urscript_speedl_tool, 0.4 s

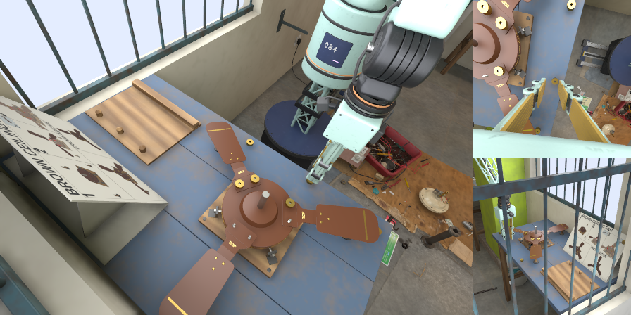R 289 530 362, 0 100 -1, 54 1 84, 36. Camera 610, 10 81 58, 99 -12 0

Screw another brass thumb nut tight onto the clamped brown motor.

speedl(in_tool([-0.003, 0.018, 0.047, 0.01, 0.00, -0.20]), a=5)
rq_move(203)
